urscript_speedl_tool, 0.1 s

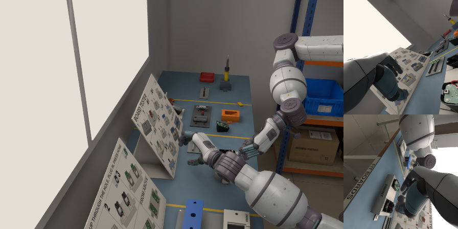R 269 770 1076, -71 61 35, -42 3 -91, 7, tips 24 39 134, 26 77 136, 9 54 92. L 64 771 1070, -51 70 49, 30 68 -67, 57, tips 21 -19 153, 30 -97 155, 5 -97 154. Base. Camera 1660, 0 49 87, 100 0 0

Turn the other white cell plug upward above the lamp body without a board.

speedl(in_tool([0.023, -0.033, 0.007, 0.07, -0.65, 0.08]), a=5) # right
rq_move(241) # right
set_thumb([0.000, 0.000, 0.000]) # right
set_index([0.000, 0.000, 0.000]) # right
set_middle([0.000, 0.000, 0.000]) # right
speedl(in_tool([0.000, 0.000, 0.000, 0.00, 0.00, 0.00]), a=5) # left
rq_move(133) # left
set_thumb([0.000, 0.000, 0.000]) # left
set_index([0.000, 0.000, 0.000]) # left
set_middle([0.000, 0.000, 0.000]) # left
set_base([0.000, 0.000, 0.00])
